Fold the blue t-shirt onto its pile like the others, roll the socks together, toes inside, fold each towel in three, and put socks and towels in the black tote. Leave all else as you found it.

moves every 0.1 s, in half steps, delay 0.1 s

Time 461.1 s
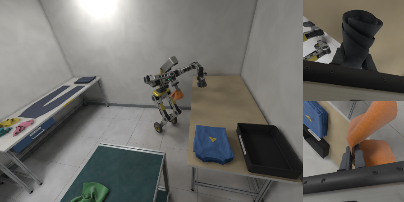C532 R552713622529579446463561570007e465671641 L631726664502600495525495403035e633682737

B500500483
B500500483
B500500484
B500500484
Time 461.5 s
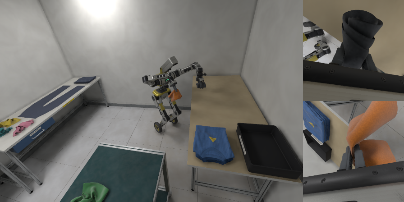C532 R546713620527579445466561571007e460671644 L627726658502600495520495402035e632682731

B500500485
B500500486
B500500487
B500500489
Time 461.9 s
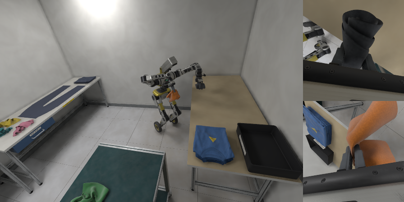C532 R540713619524579444470561573007e455671646 L623726653502600495515495401035e632682726

B500500492
B500500494
B500500496
hold
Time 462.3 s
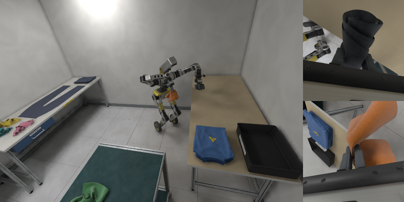C532 R537713618522579443472561574007e453671648 L620726650501600495513495401035e631682723

B500500499
B500500497
B500500494
B500500491
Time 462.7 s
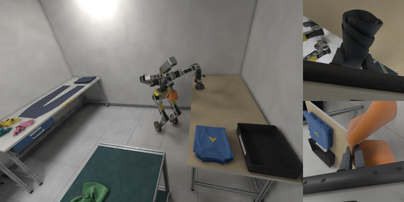C532 R536713618522579443472561574007e452671648 L620726650501600495512495401035e631682722

B500500489
B500500487
B500500486
B500500485
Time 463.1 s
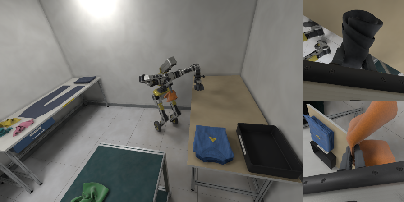C532 R532713618520579442474561575007e449671651 L617726646501600495509495401035e630682719

B500500484
B500500483
B500500483
B500500483
